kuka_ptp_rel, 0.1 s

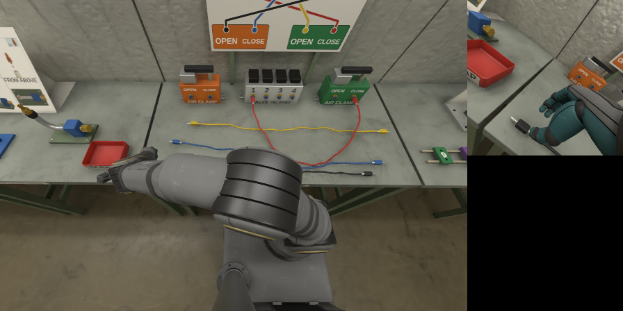R joints -92 23 -18 107 -43 40 113, 259 432 67, 1 21 -98, 100 -2 0, 29, tips 13 18 104, 17 59 105, 3 60 105. Torso joints 505. Base. Head 0 62. Camera 3 160 618, 47 0 -88, 0 -100 0

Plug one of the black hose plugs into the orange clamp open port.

GRIP(28.6)
